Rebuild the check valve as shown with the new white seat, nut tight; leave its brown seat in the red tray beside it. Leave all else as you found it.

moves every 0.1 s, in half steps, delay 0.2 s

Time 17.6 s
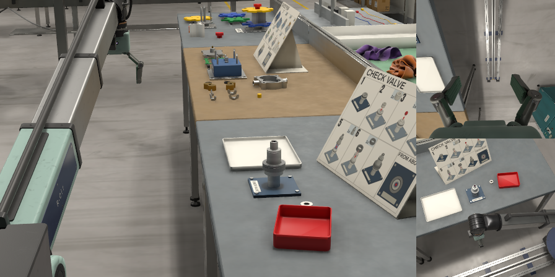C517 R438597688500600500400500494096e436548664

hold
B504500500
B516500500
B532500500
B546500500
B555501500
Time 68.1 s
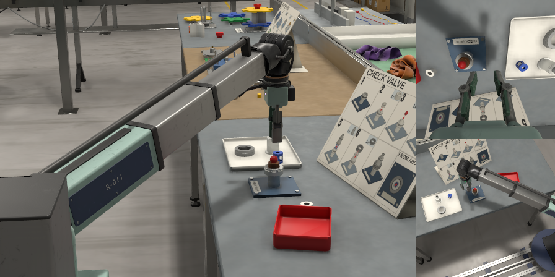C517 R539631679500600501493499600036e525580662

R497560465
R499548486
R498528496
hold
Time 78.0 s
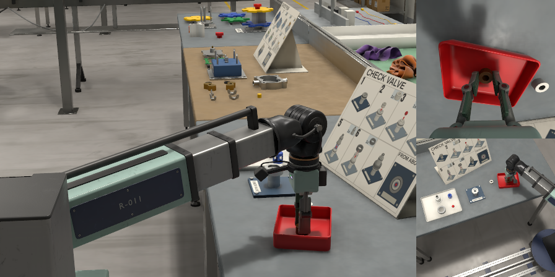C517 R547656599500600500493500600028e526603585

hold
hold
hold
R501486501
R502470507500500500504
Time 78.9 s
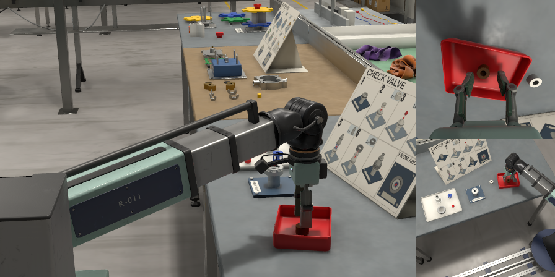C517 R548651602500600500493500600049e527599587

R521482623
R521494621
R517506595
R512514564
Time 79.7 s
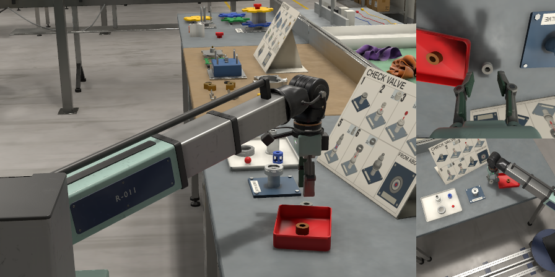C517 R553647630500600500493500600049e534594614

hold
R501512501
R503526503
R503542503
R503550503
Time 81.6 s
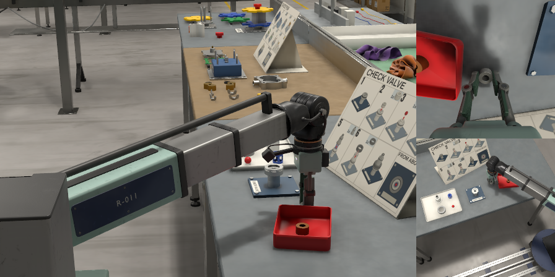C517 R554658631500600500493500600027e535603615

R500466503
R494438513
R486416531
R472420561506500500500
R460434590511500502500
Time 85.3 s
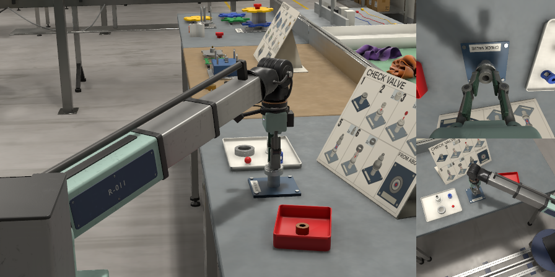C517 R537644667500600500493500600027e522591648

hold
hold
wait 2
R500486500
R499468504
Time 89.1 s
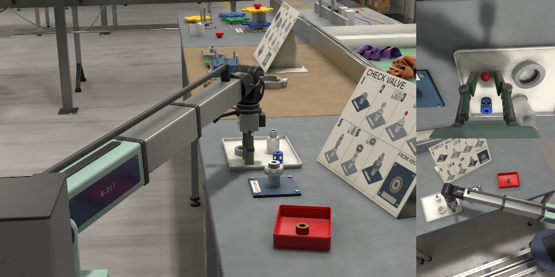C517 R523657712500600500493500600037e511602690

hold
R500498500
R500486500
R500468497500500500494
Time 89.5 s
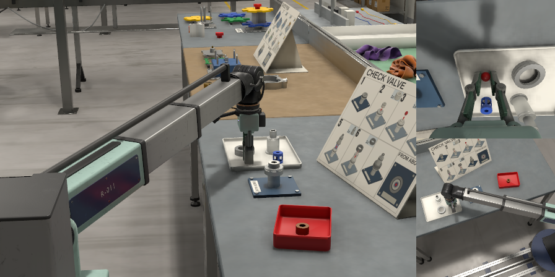C517 R523657712500600500493500600019e511602690

R502440489
R508418473
R519420442
R529432411
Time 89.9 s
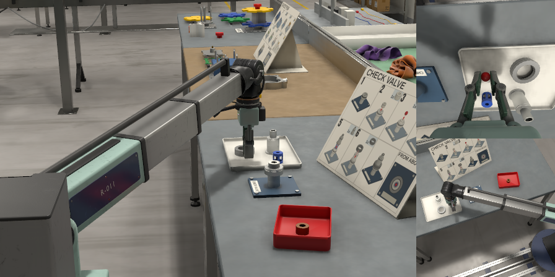C517 R523651712500600500493500600019e511599690

R535454389
R539464379
R541472376
R541476376
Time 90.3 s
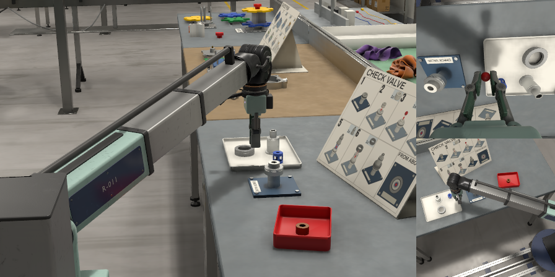C517 R528641697500600500493500600019e514588679

R540482377
R536492385
R528508412
R519518442
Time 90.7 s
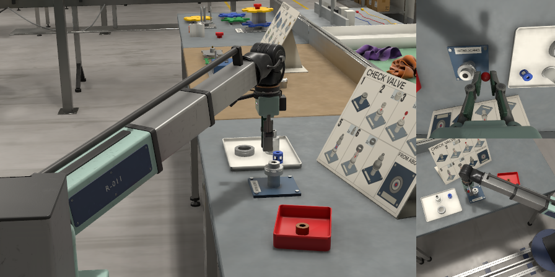C517 R534637677500600500493500600019e520585659

R508518473
hold
hold
hold
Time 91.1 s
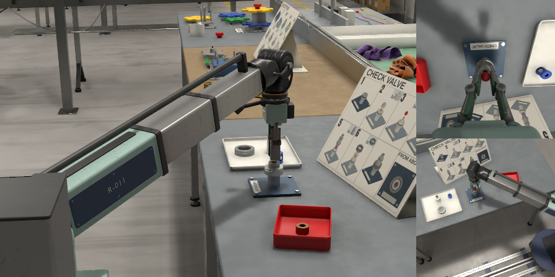C517 R537639668500600500493500600019e522586648

R500500500
hold
R500502500
R500506500
R500510500
R500512500
R500510500
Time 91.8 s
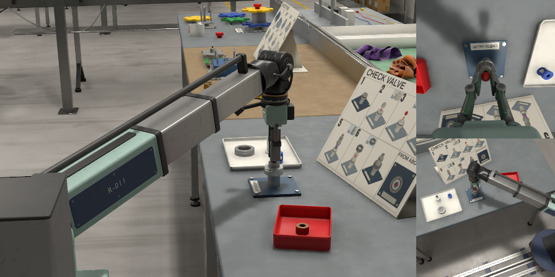C517 R537640667500600500493500600019e522587648

hold
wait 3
R500502500500500500517
hold
hold
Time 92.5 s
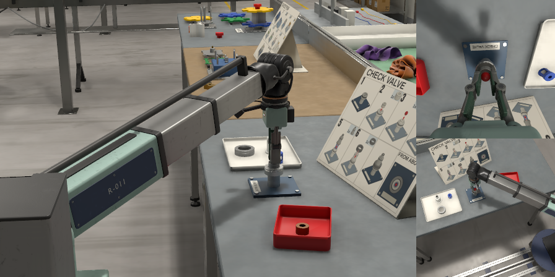C517 R537641667500600500493500600019e522589648

hold
hold
hold
R500486500
R500468503
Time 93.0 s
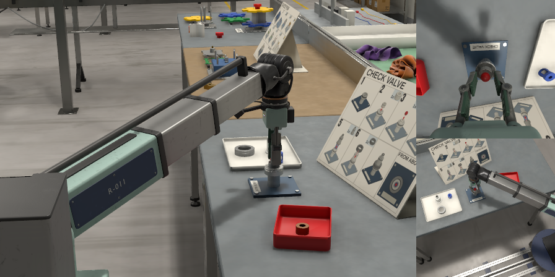C517 R537641667500600500493500600036e522589648

R502446518
R505436539500500500510
R511456572
R514488598
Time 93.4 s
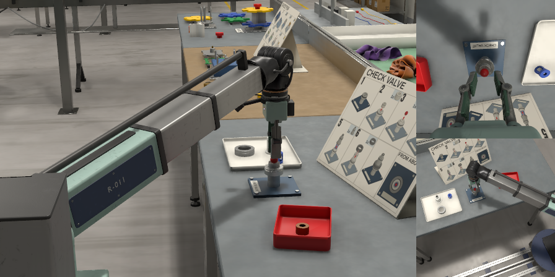C517 R538636669500600500493500600036e522585649

R516520617
R517538622
R515544624
R517548622
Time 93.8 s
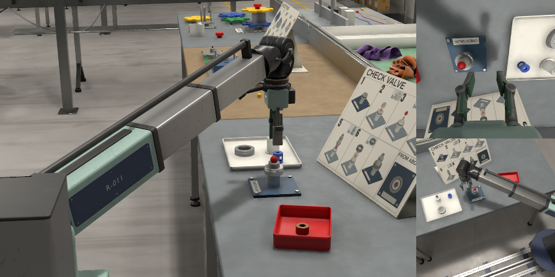C517 R540634684500600500493500600046e525581662

R515550618
R515550610
R512546583
R507538555
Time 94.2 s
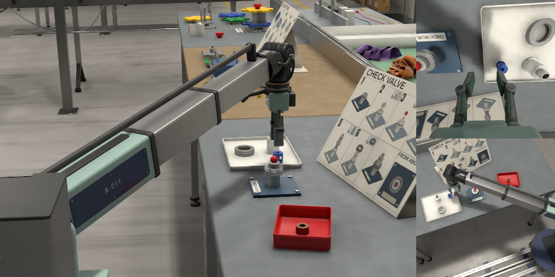C517 R542641704500600500493500600046e529587682

R503524527
hold
hold
hold
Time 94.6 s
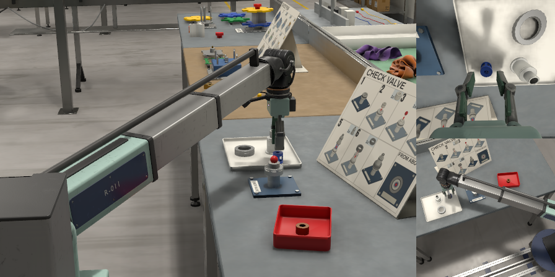C517 R544647713500600500493500600046e530593692

R500500500
hold
R500506500
R500518500
R500532500
R500546500
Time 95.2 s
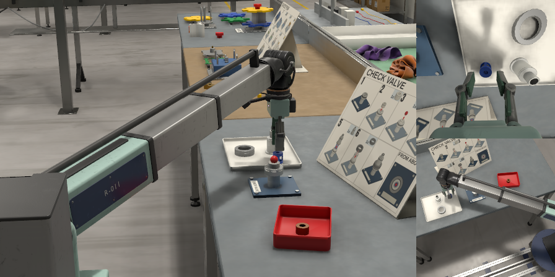C517 R544648713500600500493500600046e531594692

R500548500
R500542500
R500528500
R500514500
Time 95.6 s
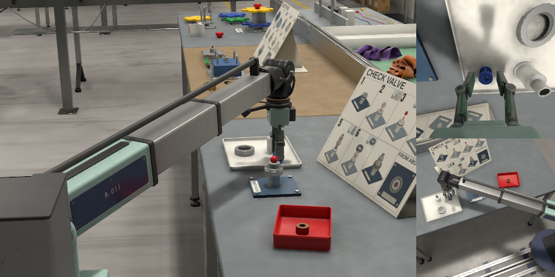C517 R544655714500600500493500600046e530599692

hold
hold
hold
R500500500501500501460
R500500500501500501460
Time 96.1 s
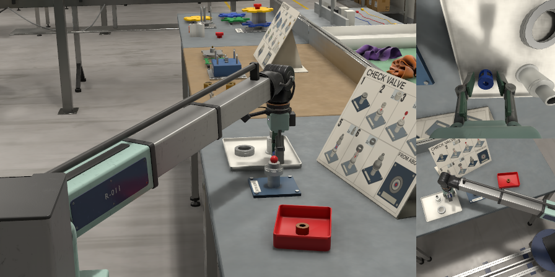C517 R544658714500600500493500600046e530603692

R500500500500500500460
R500500500500500500460
hold
hold
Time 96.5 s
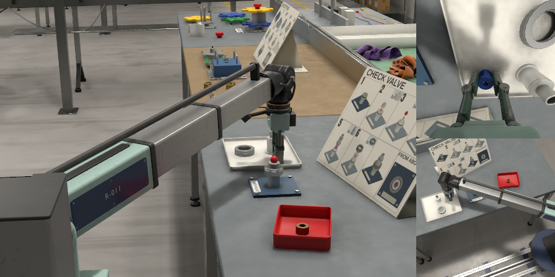C517 R544658713500600500493500600028e531603692

R500498500
R500486500
R501468499
R499438489
R496416472
R490412440
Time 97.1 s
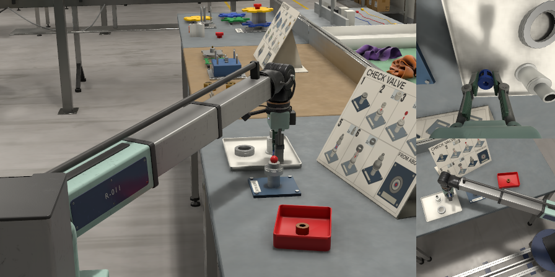C517 R544656714500600500493500600028e531601692

R487422410
R484440386
R483452378
R483458372
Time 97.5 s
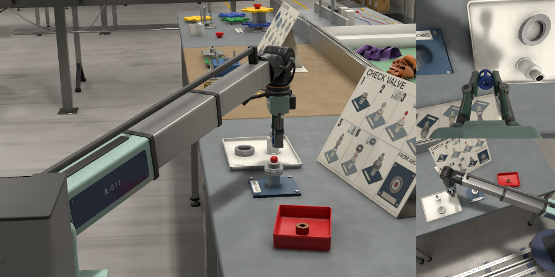C517 R543643706500600501493499600028e529589685

R482462374
R482470374
R483482381
R486500407
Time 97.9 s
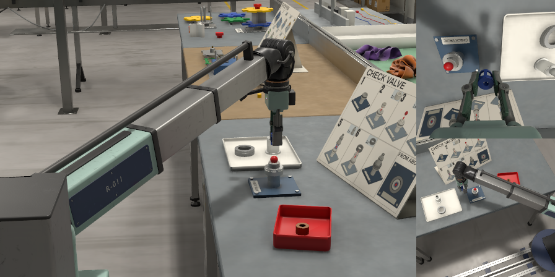C517 R540635685500600501493499600028e526583665

R491514441
R497518470
R499512489
hold
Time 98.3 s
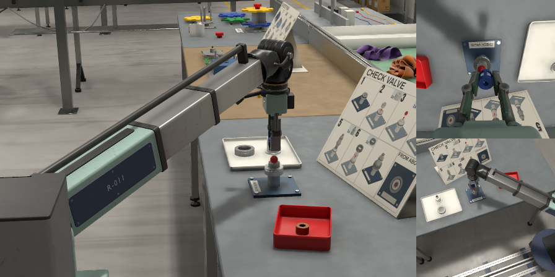C517 R537633669500600501493499600028e523582649

hold
hold
R499506501
R499514501
R500522500
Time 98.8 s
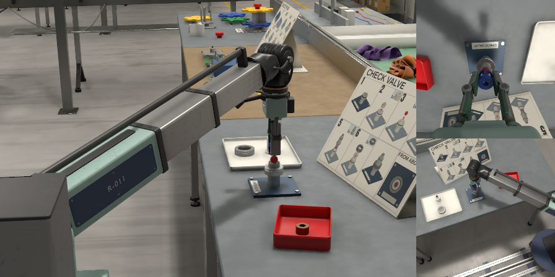C517 R537635667500600500493500600028e522583648

R500524500
R500524500
R500522500
R500516500
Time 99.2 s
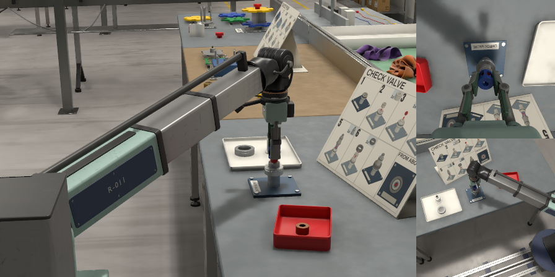C517 R537638667500600500493500600028e522586648

hold
hold
hold
R500500500500500500517
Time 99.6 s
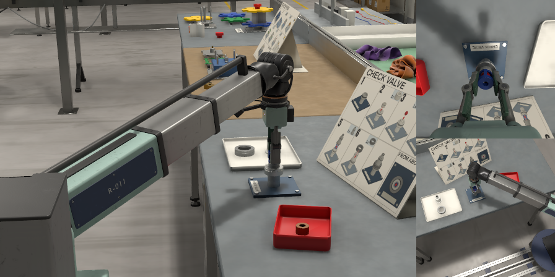C517 R537641667500600500493500600028e522588648

hold
hold
hold
hold
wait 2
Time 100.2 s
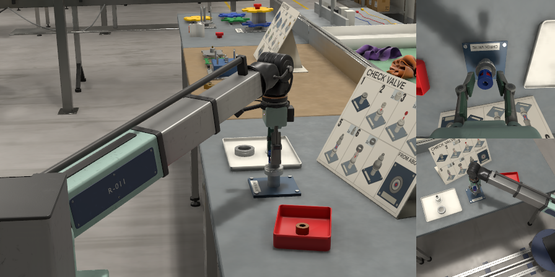C517 R537641667500600500493500600045e522588648

hold
R500486500
R500468503
R502438510
R501420523500500500509
R505428558
R507454592
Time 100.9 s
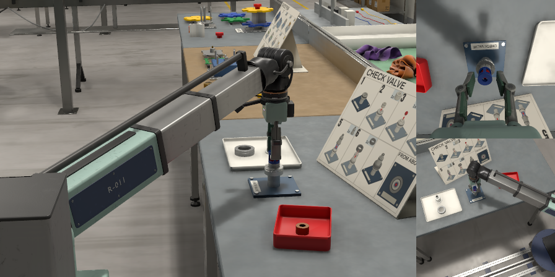C517 R537636668500600500493500600045e522584648

R509486618
R510506627
R507516630
R510522630
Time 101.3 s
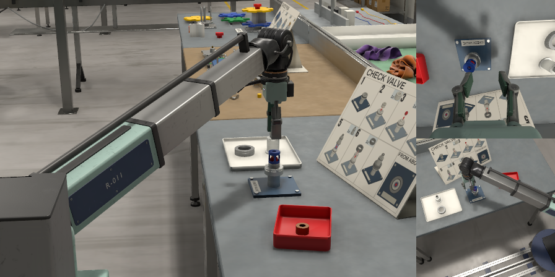C517 R538627680500600500493500600054e524576660

R509524631
R509524631
R509522631
R510524630
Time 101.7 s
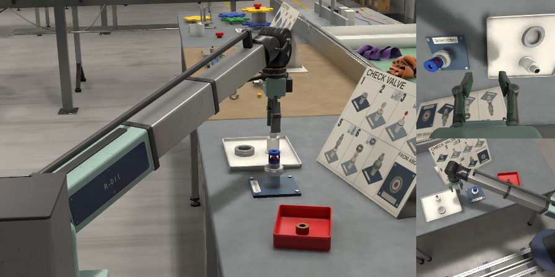C517 R540630701500600500493500600054e527578681

R511526625
R509528616
R505530590
R503528562
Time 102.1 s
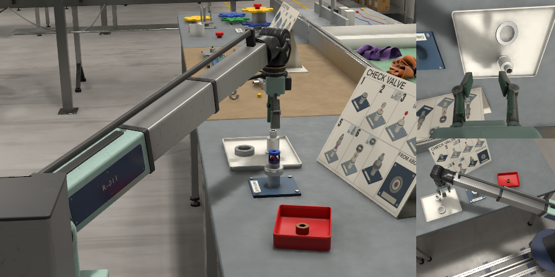C517 R541634722500600500493500600054e529581701

R502520531
R501510514
hold
hold
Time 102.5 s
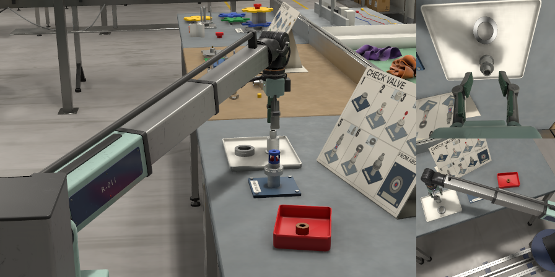C517 R542639735500600500493500600054e530585713

hold
R500510500
R500524500
R500548500
R500566500
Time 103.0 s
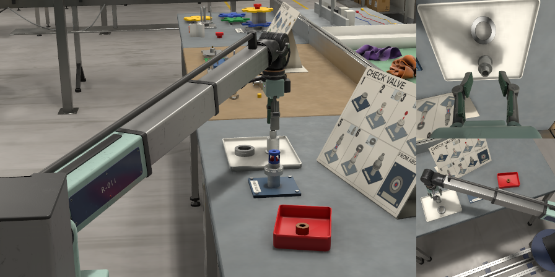C517 R542639735500600500493500600054e530586714

R500572500
R501566499
R500548500
R500534500
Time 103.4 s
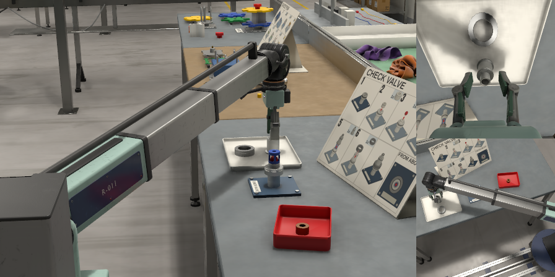C517 R542649735500600500493500600054e530594714

R500520500
hold
hold
hold
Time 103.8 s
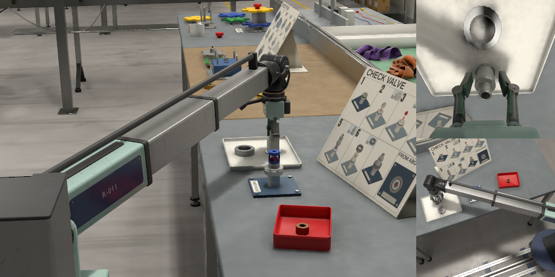C517 R542655735500600500493500600054e530600714

R500500500500500500460
R500500500500500500460
R500500500500500500460
R500500500500500500460
R500500500500500500464
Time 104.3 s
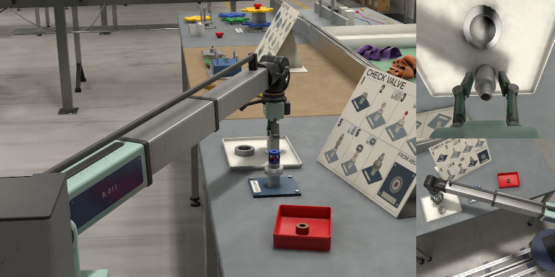C517 R542656735500600500493500600046e530601713

hold
R500496500
R500484500
R500464497
R498434485
R497412468
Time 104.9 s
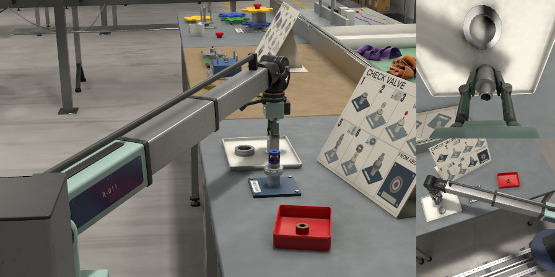C517 R542655735500600500493500600036e530600713

R495412434503500500500
R495424404508500500500
R492444380510500501500
R491454372511500502500
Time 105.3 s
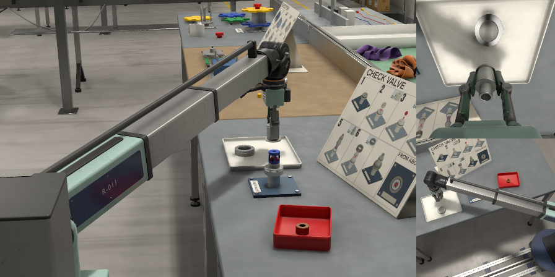C517 R542643731500600501493499600036e530589709

R491462369510500501500
R491464369510500501500
R491462366510500501500
R490462367510500501500
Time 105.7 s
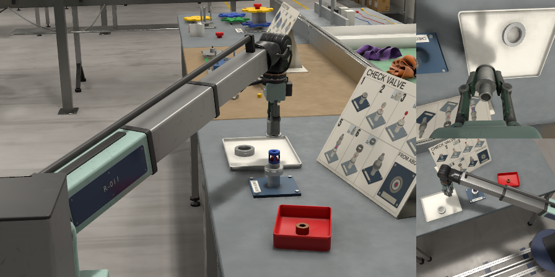C517 R541635711499600507493493600036e528582686

R491464366510500501500
R490466367510500501500
R491474369510500501500
R492484377511500502500
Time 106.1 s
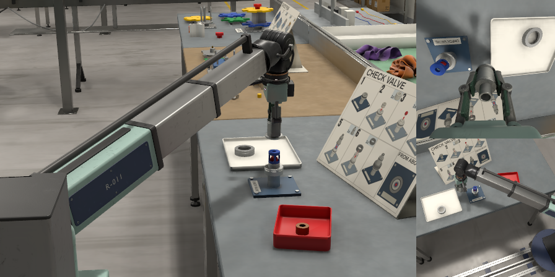C517 R539629689499599513493487599036e525578662

R493502405510500501500
R495518439
R497520470
hold
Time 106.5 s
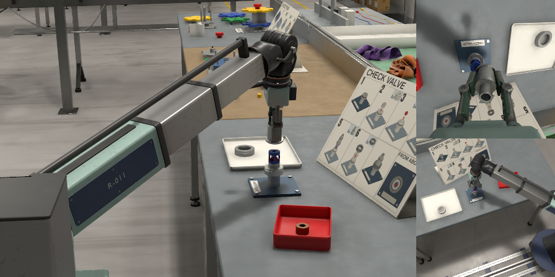C517 R538626669498598520493480598036e523576639

hold
hold
hold
R500506500
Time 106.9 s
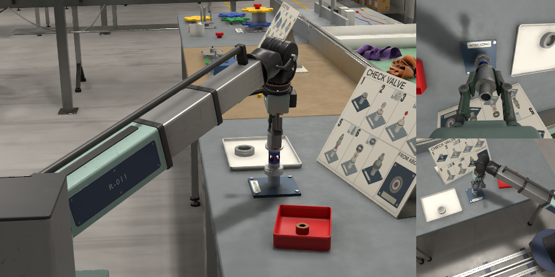C517 R537628665498598520493480598036e522579635

R500514500
R500516500
R500512500
R499506504
R499502507
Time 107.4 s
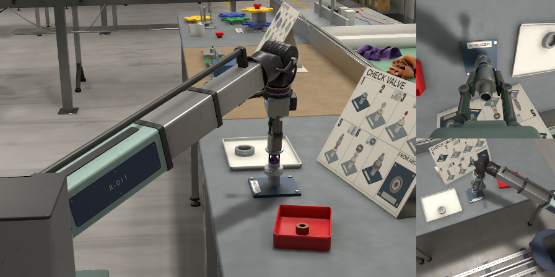C517 R537631665498598520493480598036e522580635

R499500510490500499500
R499500510477500498500
R500504508467500498500
R499506507466500496500
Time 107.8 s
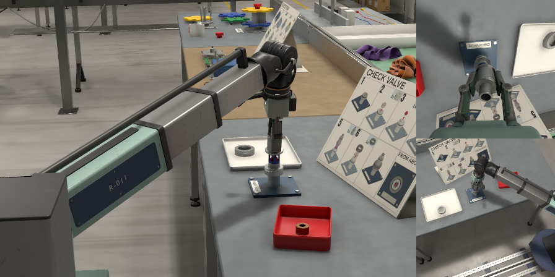C517 R537631666499598518493482598036e522581636

R500504503476500497500
hold
R500498500494500500500
hold
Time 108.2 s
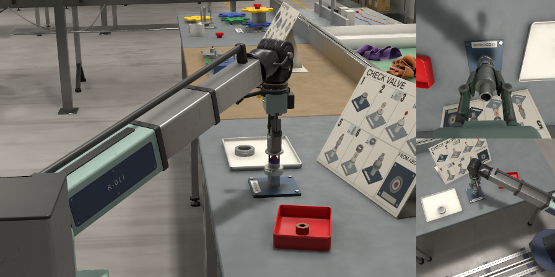C517 R537632667500600501493499600036e522581647

hold
hold
R500508500
R499518501
